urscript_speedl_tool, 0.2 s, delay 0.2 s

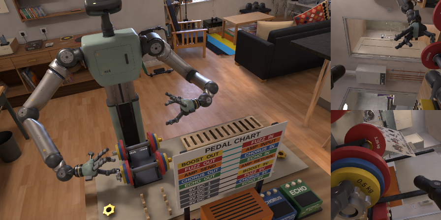R -312 827 716, 99 -1 13, 2 -98 -17, 75, tips 0 -50 145, 23 102 129, 0 43 146, -23 102 130. L -40 689 919, -87 -4 -48, -3 100 -3, 100, tips 0 60 145, 23 -102 129, 0 -58 146, -23 -102 129. Base. Camera 980, -5 59 81, 100 8 0

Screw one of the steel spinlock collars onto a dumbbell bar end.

speedl(in_tool([0.000, 0.000, 0.000, 0.00, 0.00, 0.00]), a=5) # right
rq_move(122) # right
set_thumb([0.000, 0.006, -0.005]) # right
set_index([0.000, 0.000, 0.000]) # right
set_middle([0.000, 0.000, 0.000]) # right
set_ring([0.000, 0.000, 0.000]) # right
speedl(in_tool([0.000, 0.000, 0.000, 0.00, 0.00, 0.00]), a=5) # left
rq_move(52) # left
set_thumb([0.000, 0.000, 0.000]) # left
set_index([0.000, 0.000, 0.000]) # left
set_middle([0.000, 0.000, 0.000]) # left
set_ring([0.000, 0.000, 0.000]) # left
set_base([0.000, 0.000, 0.00])
